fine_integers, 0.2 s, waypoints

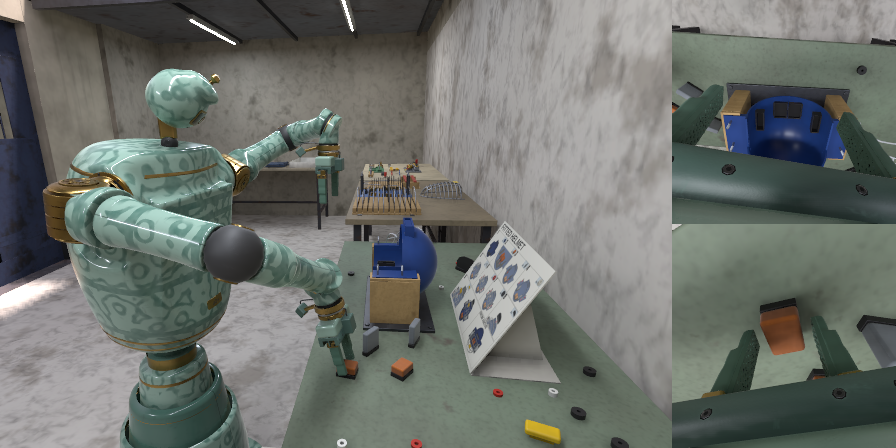R 494 -5 791, 25 -1 -97, 2 100 0, 51. L 354 338 1115, 0 0 -100, 0 100 0, 110. Base. Camera 699 -748 1327, -28 93 -26, 96 28 -2
49358,-514,79148,345,28843,-79,5137,35431,33825,111524,17,-31412,6,11000,0,0,0

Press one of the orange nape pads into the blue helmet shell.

49378,-512,79124,346,28842,-78,0,35401,33814,111546,17,-31413,4,11000,0,0,0
